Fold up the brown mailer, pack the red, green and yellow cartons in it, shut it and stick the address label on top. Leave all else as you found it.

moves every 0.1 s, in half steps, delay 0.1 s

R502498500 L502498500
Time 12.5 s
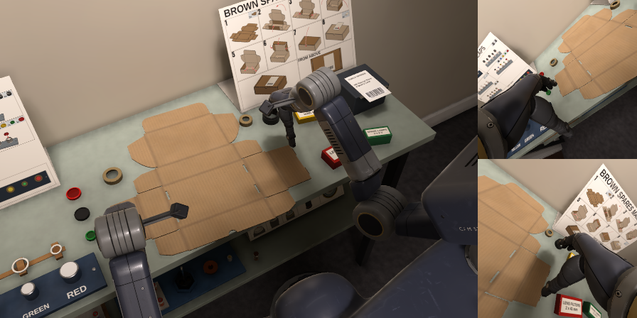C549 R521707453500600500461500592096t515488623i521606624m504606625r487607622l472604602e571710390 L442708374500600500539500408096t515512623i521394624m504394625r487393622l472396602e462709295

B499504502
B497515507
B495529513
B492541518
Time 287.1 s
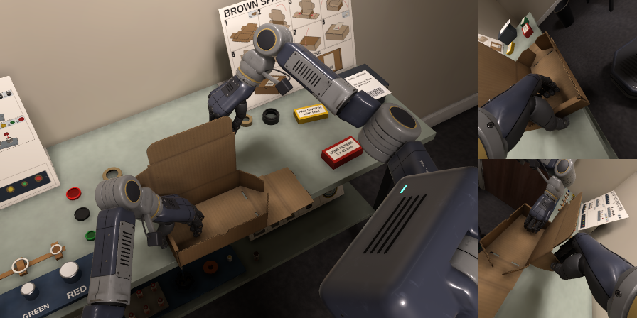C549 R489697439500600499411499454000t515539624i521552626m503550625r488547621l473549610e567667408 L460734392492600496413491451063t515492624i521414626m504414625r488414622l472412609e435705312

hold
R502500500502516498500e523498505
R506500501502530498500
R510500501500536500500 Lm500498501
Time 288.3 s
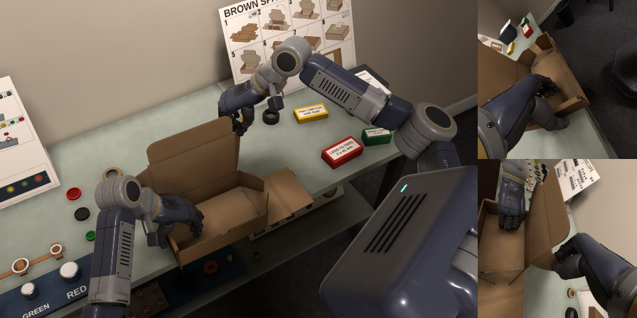C549 R494697439500600500401500515000t515540624i521552626m503551625r488547622l473549610e589668410 L460734392492600496413491451063t515492624i521414626m504414626r488414622l472412609e435705311

R508500497500534500500t501533482m502492496
R510500497500534500500
R510500497500534498500
R506500497500522498500
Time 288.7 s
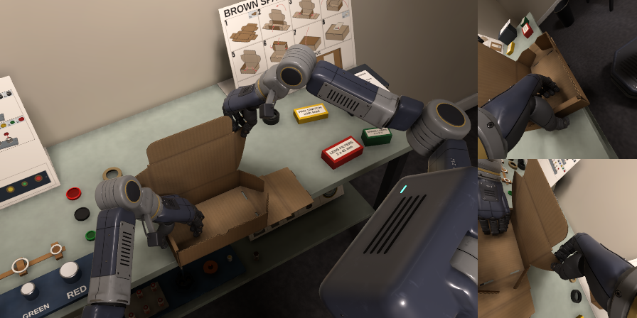C549 R496697439499600500407500537000t515540624i521552626m505551625r488547622l473549610e593666409 L460734392492600496413491451063t515492624i521414625m504414625r488414622l472412609e435705311

hold
hold
R502500498500512500500t500525488i498482491m499494497r500498499
R506500497500526500500t500509497i499494498m500498499r500499500
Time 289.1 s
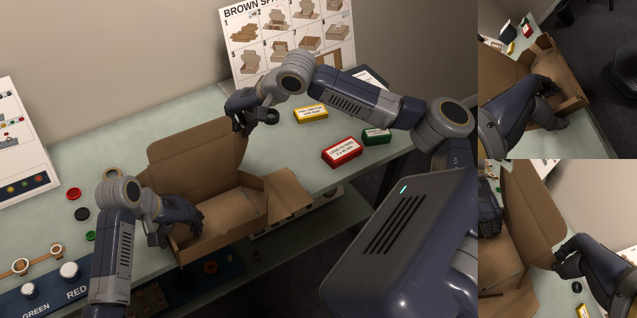C549 R497697438500600500412500548000t515540624i521552626m506551625r488547622l473549610e594665409 L460734392491600496413491451063t515492624i521414625m504414625r488414622l472412609e435705311

R507500495500530500500t500499500i499501500m500501500r500501500l500501500e506478497
R507500493500530500500t500498500i499502500m501502500r500502500l500503500e502476498
R507500495500530500500t500497500i500503500m501503500r500504500l500504500
R505500495500528500500t499496500i500504500m501504500r500504500l500505500
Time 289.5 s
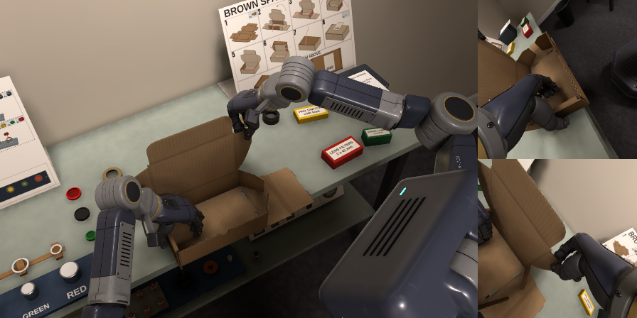C549 R498697437500600500423500564001t516537624i521554626m506553625r488548622l473550609e595661409 L460734392491600497413491451063t515492624i521414625m504414625r488414622l472412609e434705312

R505500493500524498500t499489500i500513499m500513500r500517500l499515500
R503500494500524498500t499485500i500517499m500521500r500520500l499517500 Li501498501
R503502494500524500500t500488500m498516499l500517500
R503500496500522500500m498507499r500510500l500511500 Lm501498501
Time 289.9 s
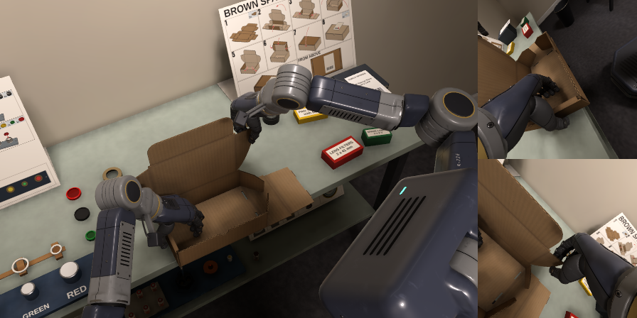C549 R500697436500600500438500578023t515528624i521565625m506566626r488563622l472564610e594658409 L460734392491600496413491451063t515492624i521414625m504414625r488414622l472412609e435705312

R502500498500512500500m498500500
hold
hold
hold
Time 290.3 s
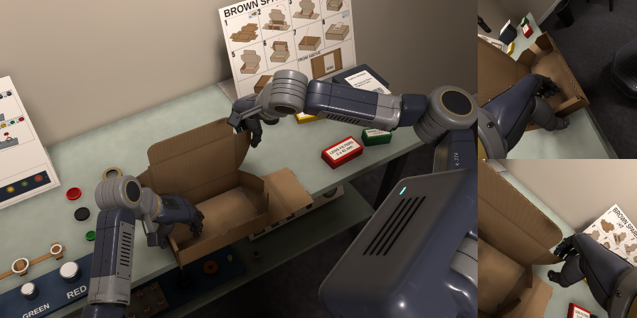C549 R500697436500600500446500584037t515521624i521573625m504573625r488573622l472575610e593657409 L460734392492600496413491451063t515492624i521414626m504414625r488414622l472412609e435705312

R523498523t500495500i500505500m500504500r500505500l500505500
R547500540498500500500t500490500i500510500m500510500r500511500l500510500e544504495
R559516523495504509500 Li501498500m501498500
R562536492490506515500
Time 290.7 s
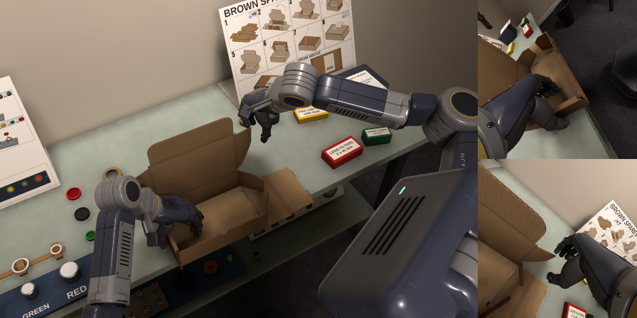C549 R508698441497600498447500585053t515513624i521581625m504581625r488582622l472584610e601659407 L460734392492600496413491451063t515492624i521414626m504414625r488414622l472412609e435705312

R562552464487508522500
R560560446485508528500
R549566443483508528500e587578455 Lm500498501
R536570451483506526500e572578449
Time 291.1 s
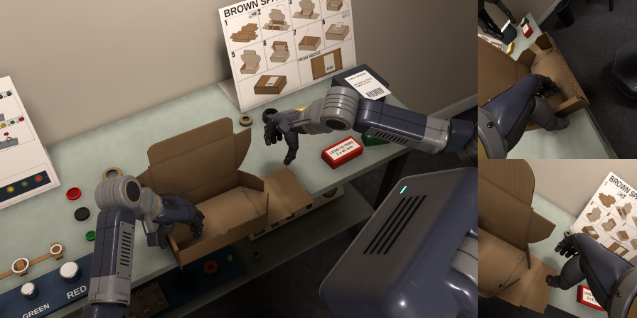C549 R521711430478597488452500588056t515511624i521582625m504583625r488583622l472585610e622675400 L460734392492600496413491451063t515492624i521414625m504414625r488414622l472412609e435705312

R512576466485504524500e543580456
R489578477487502522500e518578466
R473568481490500517500e499566478
R464552482494500513500e487550490
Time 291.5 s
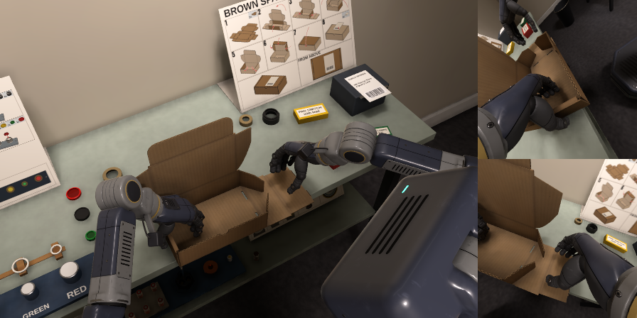C549 R520725424463591480454501589057t515511624i521582625m504583625r488583622l472585610e628688393 L460734392491600496413491451063t515492624i521415625m504414625r488414622l472412609e435704312

R455528477497500506500e474532505
R448508472498500502500e462514519
R446500471e457508524
R446500473e453506524
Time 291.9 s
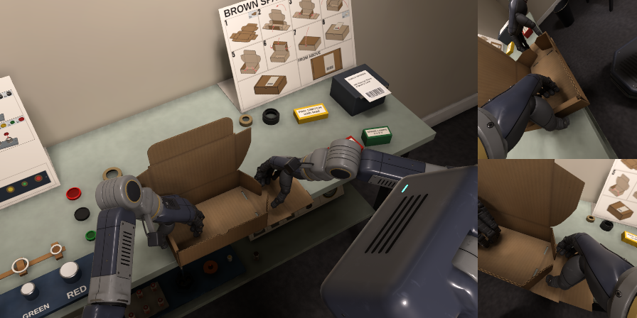C549 R510730419458588478454501589057t515511624i521582625m504583625r488583622l472585610e622696393 L460734392491600496413491451063t515492624i521415625m504414625r488414622l472412609e435704312

R450500474e454506522 Li502498501
R455500477i500501501e458506517
R459500479e462504515
R463500480t502500501 Lm500498501
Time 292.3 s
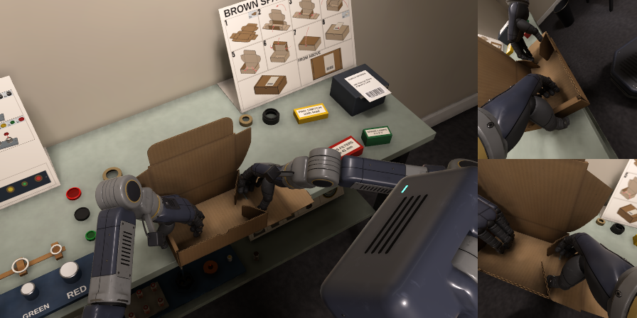C549 R500730414459588478454501589056t514511624i521583625m504583625r488583622l472585610e613697398 L460734392491600496413491451062t515492624i521415625m504415625r488414622l472412609e435705312

R478500489t502499501i501501500
hold
R498500498
Rt502499500
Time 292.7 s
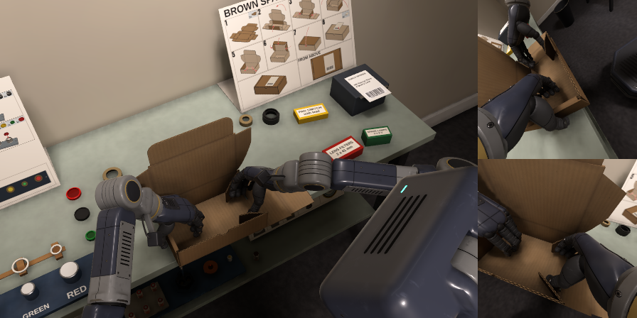C549 R496730412458588478454501589056t515511625i521583626m504583625r488583622l472585610e608698399 L460734392492600496413491451062t515492624i521415625m504415625r488414622l472412609e435705312

Lm499497501
R502500502
R519500510t501498500 Li502497501
R537500520
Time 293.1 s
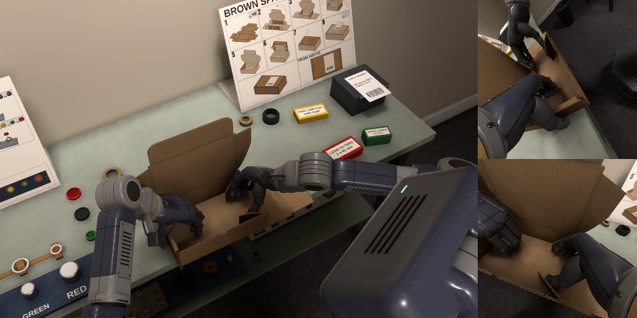C549 R497730412458588478454501589056t516511625i521583626m504583625r488583622l472585610e608698399 L460734392492600496413491451063t515492624i521415625m504414625r488414622l472412609e435705312

R545502525e542494485
R545502523i500501499e542490485 Lm499498501
R545500523t499500499e540490483
R541500521t499501500i499500500
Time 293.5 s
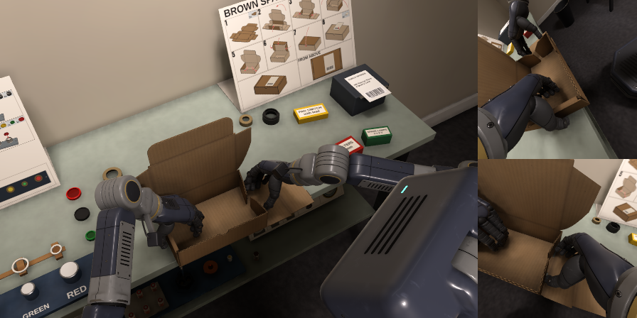C549 R507730417458588478454501589058t516510625i521583625m504583625r488583622l472585610e617697396 L460734391492600496413491451063t515492624i521414626m504414625r488414622l472412609e435705312

R524500513t499501500
R507500505
Ri500499500
hold
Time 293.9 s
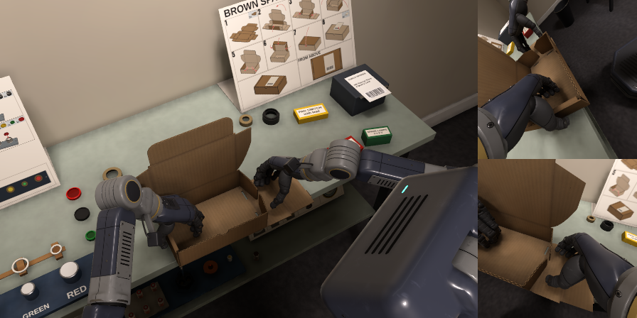C549 R511730420458588478454501589057t515511625i520583625m504583625r488583622l472585610e622696393 L460734391492600496413491451063t515492624i521415626m504414625r488414622l472412609e435704312

hold
hold
R481498490t500491500i500509500m500509500r500509500l500508498
R459496481
R453496478
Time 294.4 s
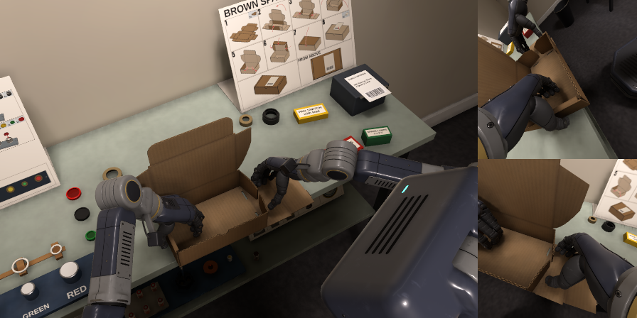C549 R507730418458588478454501589070t515504625i520589625m504590625r488590622l472591608e618697395 L460734392492600496413491451062t515492624i521415626m504415625r488414622l472412609e435704312

R455496477l500502499e460496521
R461498479i501502500
R466500482 Li503497500
R467500482t502499500
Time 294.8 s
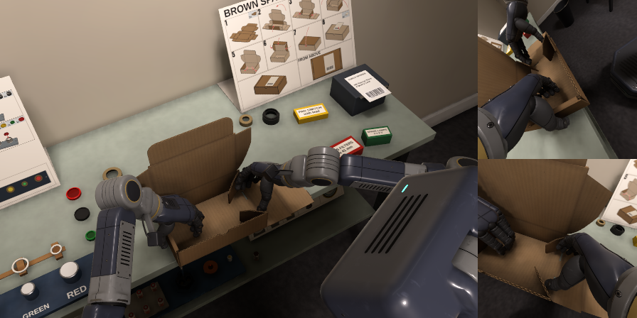C549 R499729414459588478454501589074t514503625i521592625m504592625r488592622l472593607e610696399 L460734392492600496413491451062t515492624i521415626m504415625r488414622l472412609e435704312

R470500486i501501500
R483500490t502498500
R494500497
Ri500499500
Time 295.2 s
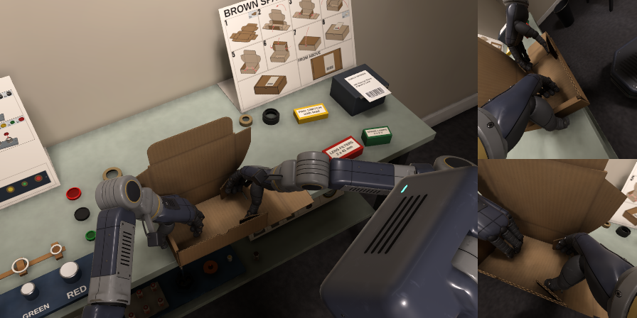C549 R495729412458588478454500589075t515502625i521592625m504591625r488592622l472593607e606697400 L460734392491600496413491451063t515492624i521415625m504414625r488414622l472412609e435704312

Rt502499499
R502502502t501502500i500496500m501496500r500496500l500490502
R526502513t500511500i500488500m500488500r500488500l500482502
R550500526t499512500i500488500m500488500e551490486
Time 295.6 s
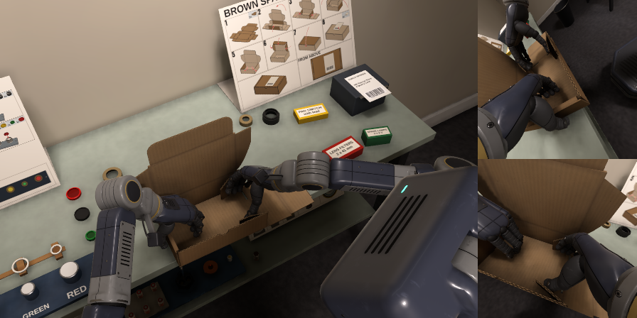C549 R495729412458588478454500589070t516503624i521590625m504588625r488590622l472588609e607697400 L460734392492600496413491451063t515492624i521414625m504414625r488414622l472412609e435704312

R561498533502498500500t499511500i500488500m500488500r500488500l500495500
R562496528506496499500t500510500i500495500m500495500l500497500
R559486519518486498500t500508500i500495500m500495500r500495500
R556476509532474498500t500503500i500495500m500496500r500496500e563476470
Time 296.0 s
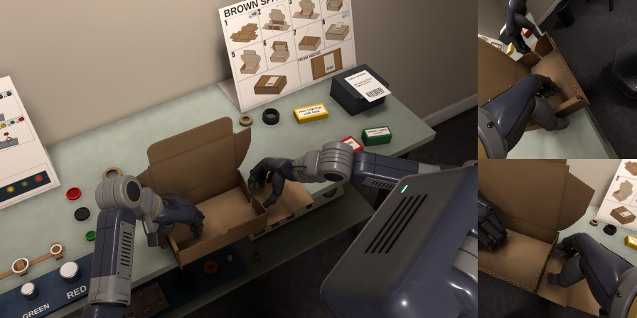C549 R509728418459589480451497587043t515518625i521576626m504576625r488576622l472576609e619696395 L460734392492600496413491451063t515492624i521415625m504414625r488414622l472412609e435705311

R553472501540468499500t500499500i500499500m500499500e568472463
R552474497541466505500t501513497i499492499m500496499e571474453
R546482494538464513500t500502500i500499500m500499500r500499500e572472445
R539490493533462520500t500510498i500494499m500496499e562448452
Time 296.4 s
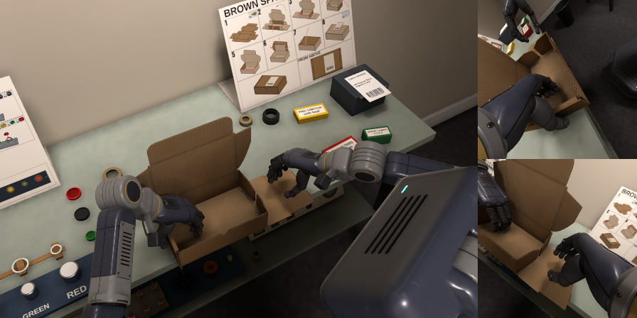C549 R522722419458591499431468565028t516527623i521570625m504571625r488573622l472575609e638689384 L460734392491600496413491451063t515492624i521414625m504414625r488414622l472412609e435705312

R530494496525470519500t499495501i500502500m500501500e548448464
R522498501518480516500i500502500e528500464
R516500500514482514500e512566452
R514498496514482514500e498604440
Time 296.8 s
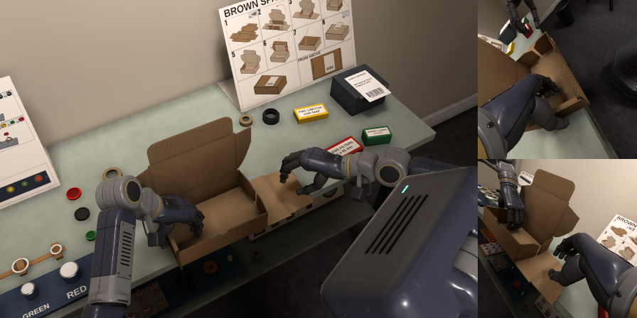C549 R527721419446584504426450545034t515523624i521571625m504572625r488573622l472575609e645689374 L460734392491600496413491451063t515492624i521415625m504414625r488414622l472412609e435704312

R518498496516478516500e484616434
R526500495521470522500
R531502494525464525500 Li503497501
R533510492527466525500
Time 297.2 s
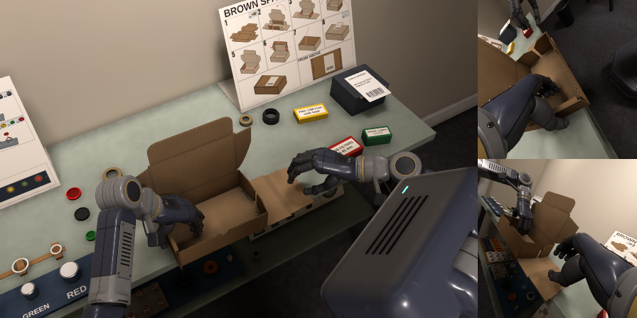C549 R532721418432573503429433521035t515522624i521572625m504572625r488573622l472575609e638714359 L460734392491600496413491451063t515492624i521415625m504415625r488414622l472412609e435705312

R535522492523470521500
R537542489514480514500e477530475 Lm499497501
R535562490507490505500e486520471
R523570493e487518479
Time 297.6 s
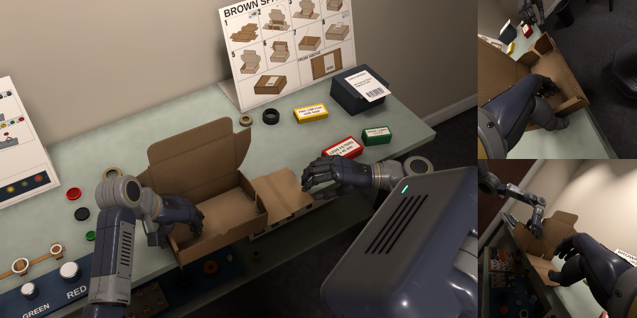C549 R539727416423564501436423502035t515522624i521572625m504572625r488573622l472575609e633722353 L460734392492600496413491451063t515492624i521415626m504414625r488414622l472412609e435704312

R510564501e485516492
R489542507500498498500e487510508
R469518512e487504522
R461506511e487500526
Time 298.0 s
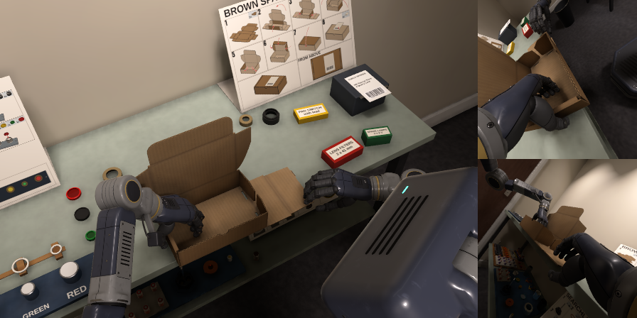C549 R540738417423564500436423501035t515522624i521572625m504572625r488573622l472575609e629726351 L460734392492600496413491451063t515492624i521415626m504414625r488414622l472412609e435704312

R463500511e489500524
R477498507e494500515
Re499500504
hold
